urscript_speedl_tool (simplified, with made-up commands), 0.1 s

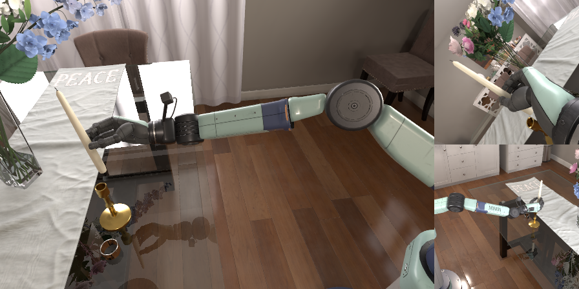R -305 400 460, -69 -2 -72, -72 -4 69, 14, tips 16 33 124, 21 62 126, 4 62 125, -12 64 122, -27 75 109. Camera 667, -1 67 74, 100 2 0

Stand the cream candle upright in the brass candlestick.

speedl(in_tool([-0.005, -0.020, 0.014, 0.00, 0.04, -0.02]), a=5)
rq_move(255)
set_thumb([0.000, 0.000, 0.000])
set_index([0.000, 0.000, 0.000])
set_middle([0.000, 0.000, 0.000])
set_ring([0.000, 0.000, 0.000])
set_little([0.000, 0.000, 0.000])
